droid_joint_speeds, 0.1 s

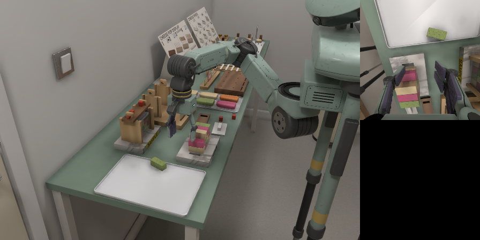R joints 55 108 -72 124 -64 95 -9, 583 73 106, -1 0 -100, 99 -15 -1, 69. Torso joints 618. Base. Camera 287 972 694, 28 -83 -49, -95 -32 0

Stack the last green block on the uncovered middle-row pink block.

[-0.54, 0.06, -0.45, -0.33, -0.26, -0.25, 0.49, 0.43, 0.000, 0.000, 0.000, 0.00]
